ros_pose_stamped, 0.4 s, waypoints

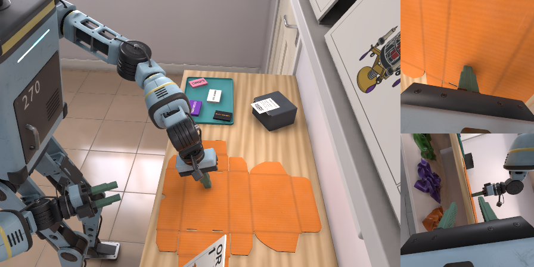R 297 -133 0, 87 49 -1, 1 -1 100, 50. L 571 -84 15, 32 2 -95, -95 -5 -32, 0. Base. Camera 613 -734 811, -7 74 -67, 99 10 0
right_pose: {position: {x: 0.2969, y: -0.1328, z: 0.0004}, orientation: {x: 0.363, y: 0.609, z: 0.610, w: 0.354}}
right_gripper: {position: 0.0504}
left_pose: {position: {x: 0.5709, y: -0.0845, z: 0.0154}, orientation: {x: -0.716, y: 0.679, z: -0.110, w: 0.120}}
left_gripper: {position: 0.0000}
base: {forward: 0.0000, left: 0.0000, turn_left: 0.000}

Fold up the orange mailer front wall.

right_pose: {position: {x: 0.2980, y: -0.1330, z: 0.0008}, orientation: {x: 0.367, y: 0.610, z: 0.608, w: 0.352}}
left_pose: {position: {x: 0.5333, y: -0.0666, z: 0.0096}, orientation: {x: -0.717, y: 0.679, z: -0.109, w: 0.116}}
left_gripper: {position: 0.0002}
base: {forward: -0.0001, left: 0.0002, turn_left: 0.000}
